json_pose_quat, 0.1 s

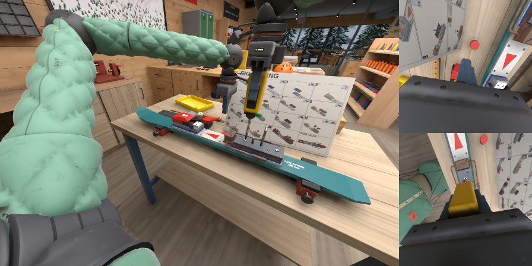R 537 122 1109, 0 -1 -100, 100 0 0, 42. L 666 255 976, 0 0 -100, -100 0 0, 0. Base. Camera 135 51 1223, 70 45 -55, 54 -84 0
{"right": {"position": [0.537, 0.122, 1.109], "rotation": [0.004, 0.708, 0.706, -0.003], "gripper": 0.042}, "left": {"position": [0.666, 0.255, 0.976], "rotation": [0.000, 0.706, -0.708, 0.002], "gripper": 0.000}, "base": [0.000, 0.000, 0.000]}

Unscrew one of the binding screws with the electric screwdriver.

{"right": {"position": [0.537, 0.121, 1.108], "rotation": [0.000, 0.708, 0.706, -0.001], "gripper": 0.032}, "left": {"position": [0.666, 0.255, 0.977]}}
